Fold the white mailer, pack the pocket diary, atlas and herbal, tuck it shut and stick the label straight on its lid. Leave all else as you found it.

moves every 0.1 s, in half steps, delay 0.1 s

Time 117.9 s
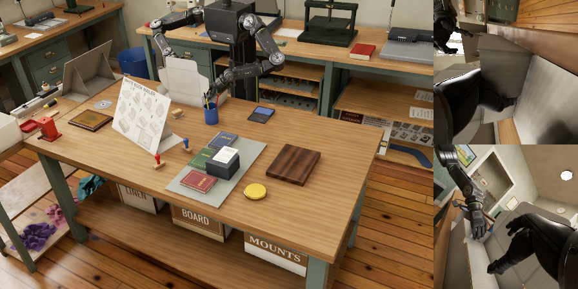C535 R432751800532577444538436433080t513491604i517587605m503585606r489579604l476571592e384710905 L462780763460575447584506446000t513468604i518459605m504458604r490458602l478459591e571733779

Rr500508498l501510495
hold
R488500501505498503500t500506501i500495501m500493500r500497499l501495502
R464498503511494510500t500511501i500489501m500488500r500489500l500491504
R429496504521486517500t500515501i500488501m500488500r500488500l500488504e487400472
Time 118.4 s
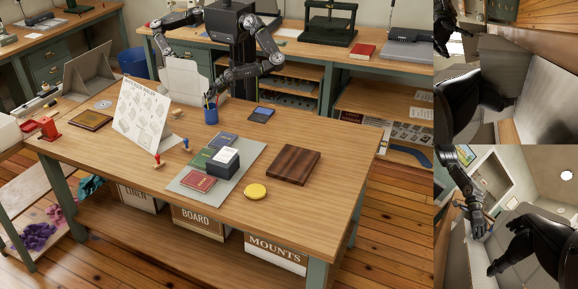C535 R431751800532577445539437433080t513493604i518586605m503585605r490586602l477581589e384707904 L462780763460575447584506446000t513468604i518459605m504458604r489459602l478459591e571733779

R396496506531482525500t500513500i500489500m500488500r500488500l500488502e491372459 Le499498496
R372496509539478529500t500512500i500489500m500488500r500488500l500496500e499364451
R358494510542476534500t500506500i500489500m500490500r500493500e508382442
R358498510542476534500t500506500i500496500m500495500r500495500l499499499e511416441
R366510510542476534500t500501500m500499500r500497500e511458441
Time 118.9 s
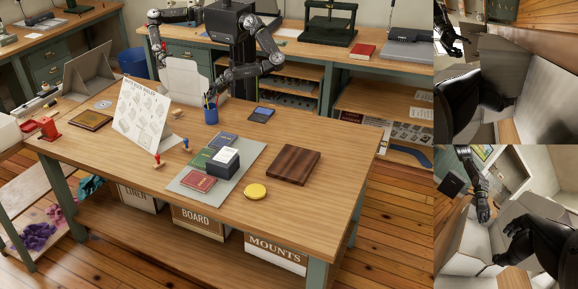C535 R409751802524591466557459429044t513510605i518567606m503567605r490569602l477570592e383685896 L462780763460575447584506446000t513468604i518459605m504458604r489459602l478459591e571733779

R392532507537480532500t500508499i500497499m500498499l500498500e509500446
R429556504529486523500t500501500i500498500m500499500e506528453
R465574501521490517500t500505500i500497500m500498500e505544455
R487582499516494512500t500498500i500500501m500500501e506544459 Lr501504498l501502499
R499582498511494510500e508540459
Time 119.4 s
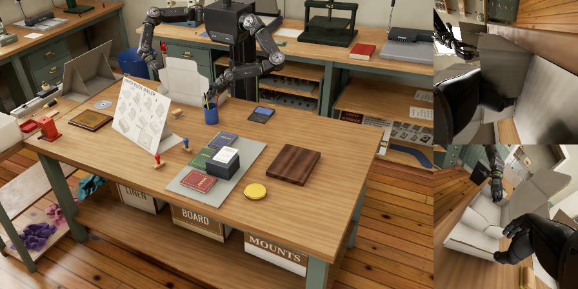C535 R392760804510599489570485430037t513515604i517565605m503565605r490566602l477568592e384689887 L462780763460575447584506446000t513468604i518459605m504458604r489459602l478459591e571733778

R504578499508496508500
R506562498505496505500i500500499
R504540501
R502518501
hold
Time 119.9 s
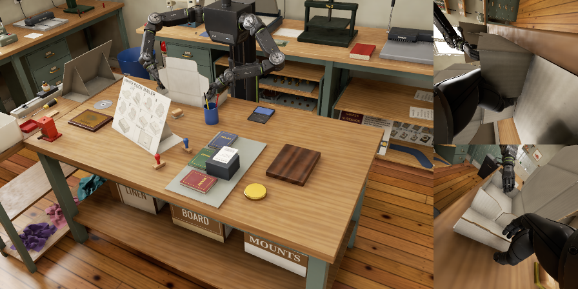C535 R392773803507600494572491432040t513513604i518565605m503566606r490566602l477568592e385694882 L462780763460575447584506446000t513468604i518459605m504458604r489459602l478459591e571733778

hold
hold
Rt500505500i500495500m500494499r500495500l500496500
R501498502
Rm500494499r500495500l500496500
Rt500504500i500496500m500495500r500495500l500496500
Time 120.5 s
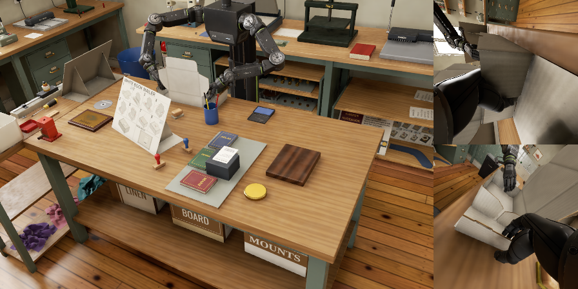C535 R392773804507600494572491432030t513517604i517561605m503560605r490562602l477564592e385694882 L463780763460575447584506446000t513468604i518459605m504458604r489459602l478459591e571733778

Ri500496500m500496500r500495500l500496500
Rt500503500m500496500r500495500l500495500
Rt500504500i500496500m500495500r500495500l500495500
Ri500496500r500495500l500495500
Rt500504500i500496500m500496500r500495500l500495500
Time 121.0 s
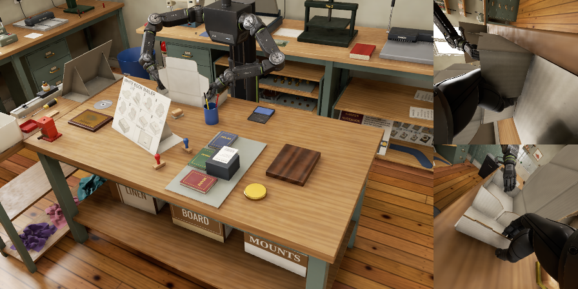C535 R392773804507600494572491432020t513522604i517555605m503553605r490554602l477557592e385694882 L463780763460575447584506446000t513468604i518459605m504458604r489459602l478459591e571733778

Rt500504500i500496500m500495500r500495500l500495500
Rt500504500i500496500r500495500l500495500
Rt500504500i500496500m500495500r500495500l500494500
Rt500504500i500496500m500495500r500494500l500494500
R504496501501500502500t500504500i500496500m500495500r500494500l500494500
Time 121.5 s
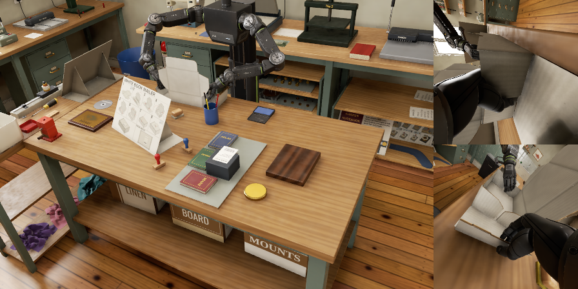C535 R392773804507600494572491432008t513527604i517549605m503547605r489547603l476548592e385694882 L463780763460575447584506446000t513468604i518459605m504458604r489459602l478459591e571733778

R512486497506500507500t500504500i500496500m500495500r500499499
R520472491512500513500t499500500i500496500r500500499l501497500
R533462483518500520500t500500499i500495500l501499500e512452468 Lt505471485i497522487r501505498l500502499
R540458479523500525500t501509498i500497499m500498499r500499500l501498499e519444456
R543460476526500526500t502523492i499492496m500495497r500498499l501497499e526446448
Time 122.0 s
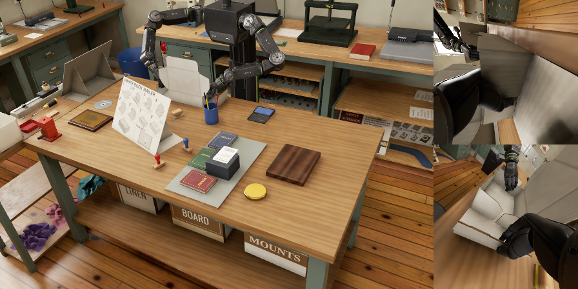C535 R395768802498600502573503432004t512526605i517543605m503542605r489546602l477545592e387687878 L463780763460575447584506446000t513468604i518459605m504458604r489460602l477459591e571733779

R545462476526500528500t504534485i499488493m501493496r501496498e532446440
R547466473524502527500t506537481i499488493m501492495r501496498e534454441
R549470473521502525500m501491495l501494498e535464443
R549474473520502522500e535476443
R547478473517502518500m500492496r500497499l500493498e531484453 Li497523487l500499501
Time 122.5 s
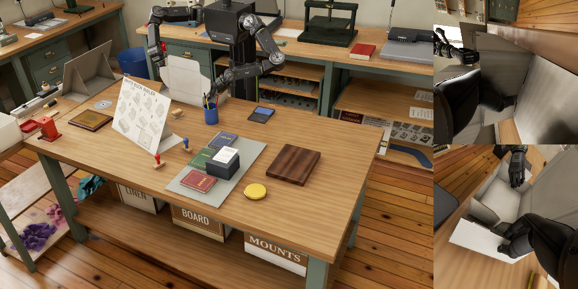C535 R403762797480596519570527434000t511528605i518538602m504540605r490545601l477548593e393678867 L463779763460575447584506446000t513468604i518458605m504459604r490461602l478460590e571733779

R536484480i499492496e522492465
Rt507536480e513498478
R509494496501502502500i499491495
R503498497
Rm503492495l500493498
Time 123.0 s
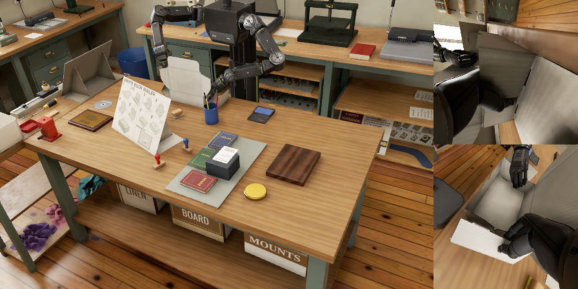C535 R407760795475594524569535436000t511529605i517538602m502541605r489544602l477547593e396677863 L463780763460575447584506446000t513468604i518458605m504459604r490461602l477459592e571733779

Rt507535481
hold
Rl499493498
Lt504472486m500504498l500501500
hold
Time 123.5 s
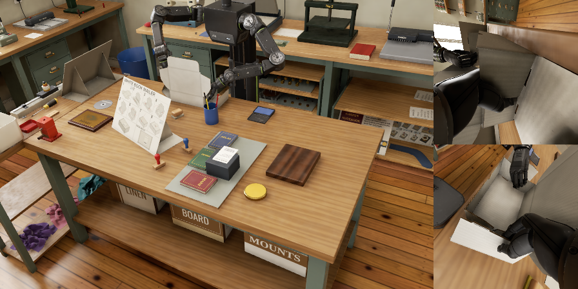C535 R407760795474594524569535437000t511528605i518538602m504540605r489544602l477547593e396677863 L463780763460575447584506446000t513468604i518458605m503459604r490461602l477459592e571733779

Rt507536481i499492495
Rl500493498
R493500504495504495500t503520493i500496498m500496498r500499499l500497499
R478504512488504487500t500500499i501500500m500499500r500500501l501500500
R462514522477504475500t500499500i501501500m500501500r500501500l500501500
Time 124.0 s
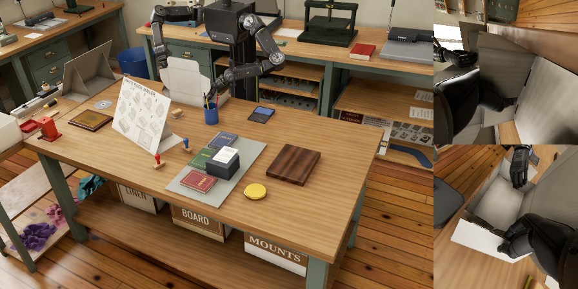C535 R406760795476595522569532436000t512527605i517539602m504541605r489545602l478548593e395677864 L463780763460575447584506446000t513468604i518458605m503458604r490461602l477460592e571733779

R447524533471502466500t500499500i500502500m500502500r500502500l500501500
R441528536466502464500t500500499i501502500m500503499r500503499l499502500
R447528533469502467500t500499500i501503501m500503500r500503500l499503500
R461522525477502475500t501494499i501511502m500511500r500508500l499511499
R477512516t501490500i500517503m500516501r500511501l499515499
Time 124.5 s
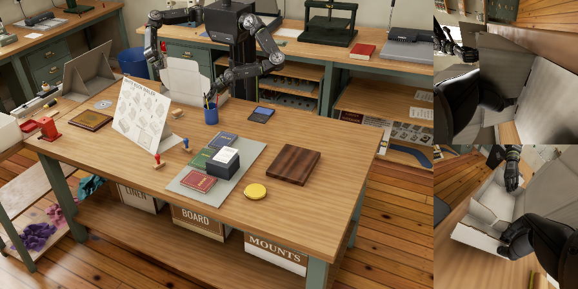C535 R397765800497600503573504431008t511524605i518543603m504546605r489549602l477552593e386690880 L463780763460575447584506446000t513468604i518458605m503458604r490460602l477460592e571733779

Rt501487500i500518502m500519500r500515501l500515499
R499502502498500499500i499517501m499513500l500512499
R501500502i499512500m499510500r500510500
hold
hold
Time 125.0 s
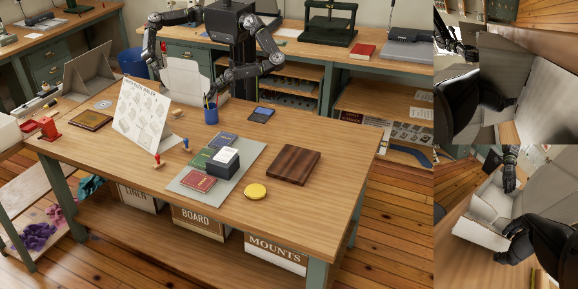C535 R396766801500600500573500431043t512511605i518567605m503567605r489566602l477570592e385692882 L463780763460575447584506446000t513468604i518458605m503458604r489460602l477460592e571733779

hold
Rt500498500i500510500m500513500r500513500l502503500
Ri500512500m500515501r500515499l500513496
Ri501515499m500515500r500515499l499512496 Lt503472486i497524486r501504498l501501499
Ri501515497m500515498r499515497l497512496
Ri501514496m500515497r499514496l497511494
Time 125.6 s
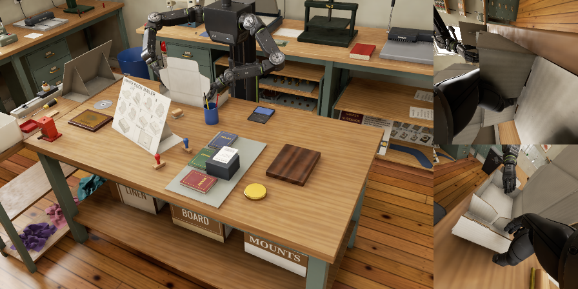C535 R396766801500600500573500431060t512509605i518582605m503583606r489583602l477581588e385692882 L463780763460575447584506446000t513468604i518458605m503458604r490460602l477460591e571733779

Ri501514495m500515497r499514496l497511494
Ri501514494m500512497r499510497l498506496
Rm500510497r500507498l499504497
Ri501507496m500508498r500506498l498505496
Ri501505497m500506498r500506498l499504497
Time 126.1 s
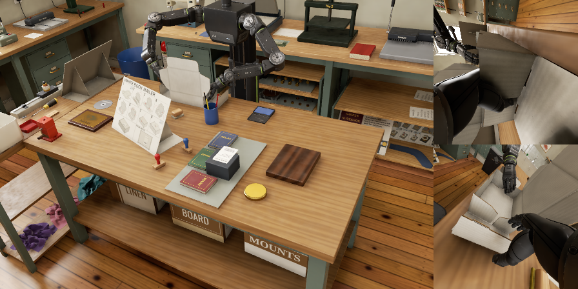C535 R396766801500600500573500431080t512509605i519602598m503604601r488601597l473593582e385692882 L463780763460575447584506446000t513468604i518458605m503458604r490460602l478460591e571733779

Rm500505499r499505498
Ri500502499m500504499
Lm501504497
Ll499500500
R501500502498500499500
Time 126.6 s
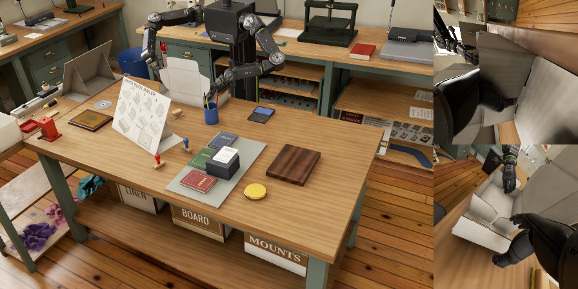C535 R396766801500600500573500431080t512509605i520606595m503611600r487607595l472596580e385692882 L463780763460575447584506446000t513468604i518458605m503458604r490460602l477460591e571733779

R501502502490504494500
R497504505482508488500 Ll501501500
R496506509467512478500
R493510512457516470500
R491512515447518464500
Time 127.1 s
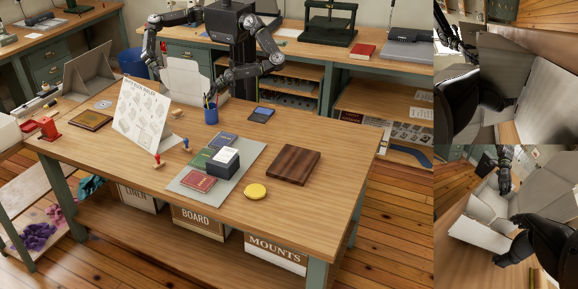C535 R396767801510599486568483429080t512509605i520606595m503611600r487607595l472596579e384699890 L463780763460575447584506446000t513468604i518458605m504458604r490460602l477460592e571733779

R489518515444522461500
R491534513445520465500
R496550507453520469500
R508558500462516475500
R523554492473512482500
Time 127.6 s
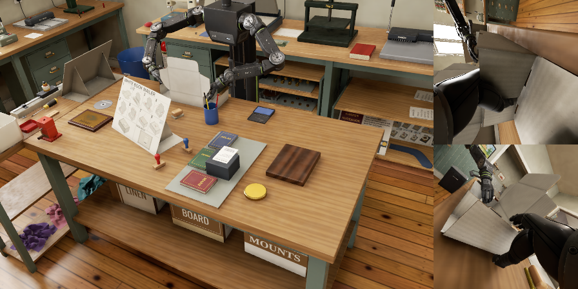C535 R396773802527584452551446433080t512509605i520606595m503611600r487607595l472597579e386718901 L463780763460575447584506446000t513468604i518458605m504458604r490460602l477460592e571733779

R535528485482504488500
R541498481490496494500
R541470481495490495500l499502498
R541452481495486497500t501499500l499503497
R544448480497482497500t503499500l498504496
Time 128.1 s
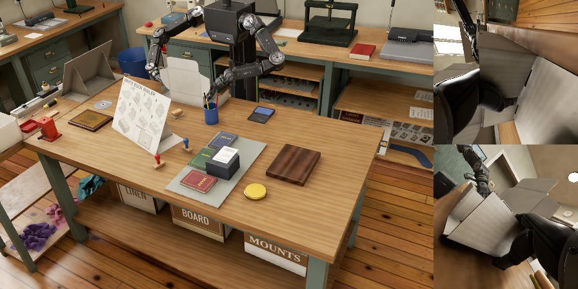C535 R402773798532578446549437439080t511505604i520606595m503611600r487607595l472598578e388723900 L462780763460575447584506446000t513468604i518458605m504458604r490460602l477460592e571733779

R548448477497480497500t503499500l498503496
R554454476498478499500
R557462473498478499500l501499501
R559472472498480499500t501502500l501498502
R557480473499482498500t500503500l501498502
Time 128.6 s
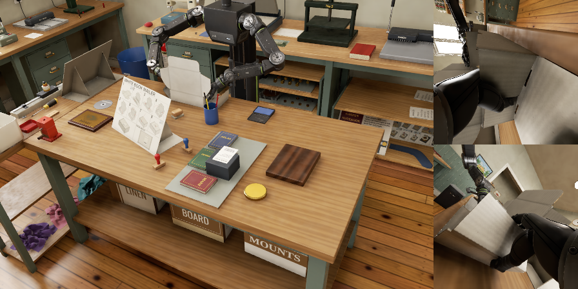C535 R412765794541576450556436448080t512499604i520606595m503611600r487607595l472598578e388720894 L463780763460575447584506446000t513468604i518458605m504458604r490461602l477460591e571733779

R544488478t499504501l501498502
R526494487500492500500t498504501
Rt499503501
R504498499t500503501
Rt501504501
